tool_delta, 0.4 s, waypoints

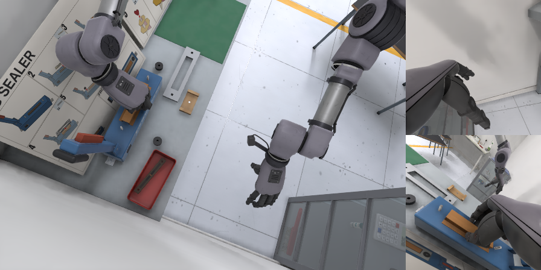R -69 702 299, 0 100 0, 94 0 -33, 19, tips 15 28 124, 22 62 125, 5 62 125, -12 42 56, -28 40 51. L 298 777 77, 0 100 0, 10 0 99, 96, tips 15 12 123, 26 -105 124, 5 -106 125, -16 -106 122, -40 -102 103. Base. Camera 774, 17 95 28, 98 -18 0

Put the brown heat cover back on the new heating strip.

R500500501500500500515t500492500i501510500m500510500r500499503l500499503 L500500500 B500500500
